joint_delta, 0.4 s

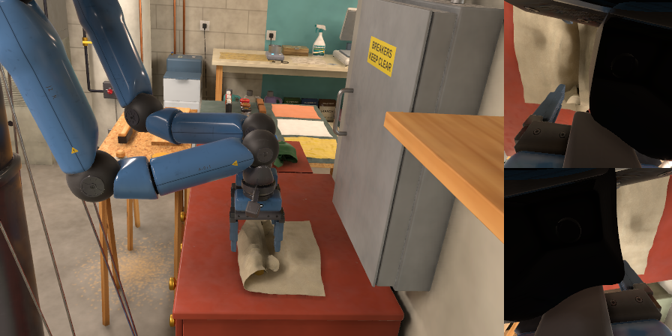R joints -11 11 94 -1 -104 -80, 500 -138 982, 2 0 -100, 100 1 2, 84. L joints -30 21 80 -1 -100 -61, 504 -21 982, 2 0 -100, -100 0 -2, 84. Torso joints 845. Base. Camera 417 -979 1530, 7 91 -40, 100 -5 6

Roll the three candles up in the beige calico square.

R494501453501536506503 L496507444505540505503 B500500500
